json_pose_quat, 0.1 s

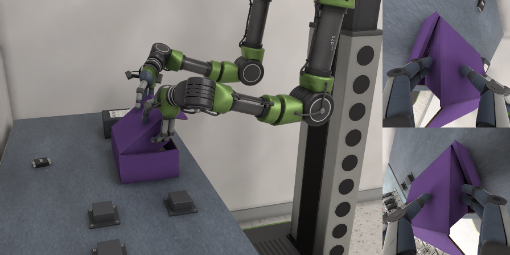R 559 -100 151, 35 46 -82, -32 -76 -57, 60, tips 0 -40 146, 12 38 147, -12 37 146. L 559 91 152, 34 -46 -82, 32 -76 57, 56, tips 0 37 145, 12 -34 146, -12 -39 147. Base. Camera 758 1224 594, -25 -90 -36, -96 27 0
{"right": {"position": [0.559, -0.100, 0.151], "rotation": [0.276, -0.930, 0.208, -0.125], "gripper": 0.060, "thumb": [0.000, -0.040, 0.146], "index": [0.012, 0.038, 0.147], "middle": [-0.012, 0.037, 0.146]}, "left": {"position": [0.559, 0.091, 0.152], "rotation": [0.277, 0.930, 0.208, 0.122], "gripper": 0.056, "thumb": [0.000, 0.037, 0.145], "index": [0.012, -0.034, 0.146], "middle": [-0.012, -0.039, 0.147]}, "base": [0.000, 0.000, 0.000]}

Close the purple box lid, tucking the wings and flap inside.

{"right": {"position": [0.560, -0.103, 0.152], "rotation": [0.249, -0.938, 0.206, -0.125], "gripper": 0.058, "thumb": [0.000, -0.039, 0.145], "middle": [-0.012, 0.034, 0.146]}, "left": {"position": [0.557, 0.098, 0.163], "rotation": [0.265, 0.933, 0.201, 0.135], "gripper": 0.055, "thumb": [0.000, 0.036, 0.146], "index": [0.012, -0.035, 0.146], "middle": [-0.012, -0.037, 0.147]}}
